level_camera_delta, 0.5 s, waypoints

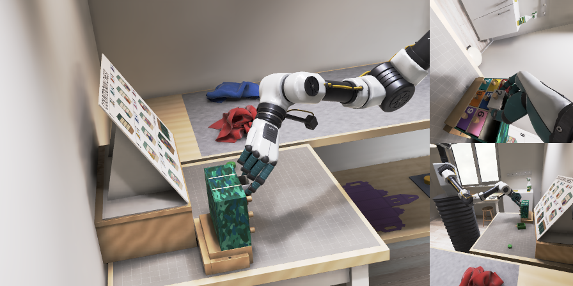R 0 621 1199, -60 80 -6, 12 1 -99, 32, tips 15 14 125, 15 76 126, 7 45 63, -10 43 56, -22 42 51. Base. Camera 772, -5 40 92, 99 11 0

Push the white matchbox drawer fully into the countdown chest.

R500500500500502501508t500495500i500507500m500499508r500498507l501498506
